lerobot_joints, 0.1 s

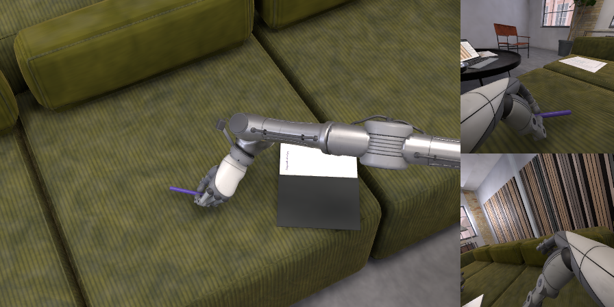R joints 115 73 -109 107 -138 -7 -50, 635 -77 333, 3 87 -49, 95 13 29, 104, tips 9 -10 133, 25 112 135, 7 113 135, -11 113 131. L joints 70 68 -115 25 -99 62 -36, 573 890 33, 34 53 -78, 81 -59 -5, 0, tips 18 -37 122, 19 -59 124, 7 -47 73, -11 -45 65. Torso joints 218. Camera -236 1144 1392, 53 -23 -81, -44 -90 -4
{"right_j1.pos": 115.3, "right_j2.pos": 73.5, "right_j3.pos": -109.4, "right_j4.pos": 106.7, "right_j5.pos": -138.3, "right_j6.pos": -6.6, "right_j7.pos": -50.4, "right_grip.pos": 100, "right_thumb_x.pos": 8.8, "right_thumb_y.pos": -9.9, "right_thumb_z.pos": 133.1, "right_index_x.pos": 24.9, "right_index_y.pos": 112.2, "right_index_z.pos": 134.9, "right_middle_x.pos": 6.5, "right_middle_y.pos": 112.7, "right_middle_z.pos": 135.4, "right_ring_x.pos": -11.4, "right_ring_y.pos": 113.1, "right_ring_z.pos": 131.4, "left_j1.pos": 69.6, "left_j2.pos": 68.2, "left_j3.pos": -114.9, "left_j4.pos": 24.9, "left_j5.pos": -99.1, "left_j6.pos": 61.5, "left_j7.pos": -36.2, "left_grip.pos": 0, "left_thumb_x.pos": 17.6, "left_thumb_y.pos": -37.4, "left_thumb_z.pos": 121.6, "left_index_x.pos": 19.4, "left_index_y.pos": -58.7, "left_index_z.pos": 123.6, "left_middle_x.pos": 7.1, "left_middle_y.pos": -46.9, "left_middle_z.pos": 72.9, "left_ring_x.pos": -10.8, "left_ring_y.pos": -44.5, "left_ring_z.pos": 64.8, "t1.pos": 217.6}

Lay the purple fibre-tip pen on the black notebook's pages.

{"right_j1.pos": 115.3, "right_j2.pos": 73.5, "right_j3.pos": -109.4, "right_j4.pos": 106.7, "right_j5.pos": -138.3, "right_j6.pos": -6.6, "right_j7.pos": -50.4, "right_grip.pos": 100, "right_thumb_x.pos": 8.8, "right_thumb_y.pos": -9.9, "right_thumb_z.pos": 133.1, "right_index_x.pos": 24.9, "right_index_y.pos": 112.2, "right_index_z.pos": 134.9, "right_middle_x.pos": 6.5, "right_middle_y.pos": 112.7, "right_middle_z.pos": 135.4, "right_ring_x.pos": -11.4, "right_ring_y.pos": 113.0, "right_ring_z.pos": 131.4, "left_j1.pos": 70.6, "left_j2.pos": 68.9, "left_j3.pos": -115.6, "left_j4.pos": 27.4, "left_j5.pos": -99.8, "left_j6.pos": 62.3, "left_j7.pos": -34.4, "left_grip.pos": 0, "left_thumb_x.pos": 17.6, "left_thumb_y.pos": -39.7, "left_thumb_z.pos": 120.8, "left_index_x.pos": 19.8, "left_index_y.pos": -55.8, "left_index_z.pos": 122.0, "left_middle_x.pos": 7.0, "left_middle_y.pos": -46.9, "left_middle_z.pos": 72.5, "left_ring_x.pos": -10.8, "left_ring_y.pos": -44.5, "left_ring_z.pos": 64.9, "t1.pos": 217.7}
